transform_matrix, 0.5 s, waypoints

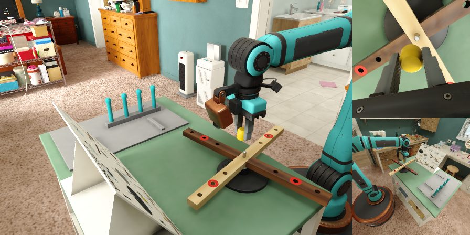R 519 -190 153, -4 0 -100, 37 93 -1, 31. Camera 1105 103 555, -63 -60 -48, -68 73 -3
matrix: -0.928 0.371 -0.041 0.519 0.372 0.928 0.002 -0.190 0.039 -0.014 -0.999 0.153; gripper: 0.031

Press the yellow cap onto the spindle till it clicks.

matrix: -0.931 0.358 -0.076 0.518 0.357 0.934 0.024 -0.176 0.080 -0.004 -0.997 0.120; gripper: 0.000
